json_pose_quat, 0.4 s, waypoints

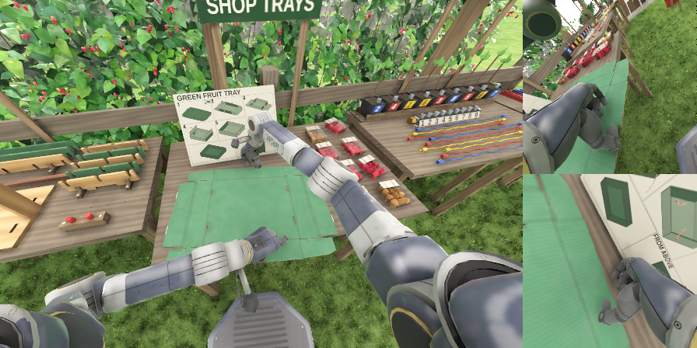R 647 -22 19, -28 -20 -94, 77 54 -34, 29, tips 16 17 107, 16 77 108, 6 44 74, -10 40 66, -21 39 59. L 279 -56 11, 10 -18 -98, -46 86 -21, 29, tips 16 -17 107, 16 -77 108, 6 -44 75, -10 -40 66, -21 -39 60. Base. Head -6 49. Camera 112 -7 579, 66 -7 -75, -10 -100 0
{"right": {"position": [0.647, -0.022, 0.019], "rotation": [0.080, -0.453, -0.874, 0.153], "gripper": 0.029, "thumb": [0.016, 0.017, 0.107], "index": [0.016, 0.077, 0.108], "middle": [0.006, 0.044, 0.074], "ring": [-0.010, 0.040, 0.066], "little": [-0.021, 0.039, 0.059]}, "left": {"position": [0.279, -0.056, 0.011], "rotation": [0.025, -0.241, 0.965, -0.101], "gripper": 0.029, "thumb": [0.016, -0.017, 0.107], "index": [0.016, -0.077, 0.108], "middle": [0.006, -0.044, 0.075], "ring": [-0.010, -0.040, 0.066], "little": [-0.021, -0.039, 0.060]}, "base": [0.000, 0.000, 0.000], "head": [-0.099, 0.849]}

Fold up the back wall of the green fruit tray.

{"right": {"position": [0.639, -0.029, 0.012], "rotation": [0.082, -0.462, -0.870, 0.153], "thumb": [0.016, 0.017, 0.106], "index": [0.016, 0.077, 0.107], "ring": [-0.010, 0.040, 0.065]}, "left": {"position": [0.276, -0.055, -0.004], "rotation": [0.024, -0.230, 0.967, -0.102], "thumb": [0.016, -0.017, 0.106], "middle": [0.007, -0.044, 0.075], "ring": [-0.010, -0.041, 0.066]}, "head": [-0.101, 0.848]}
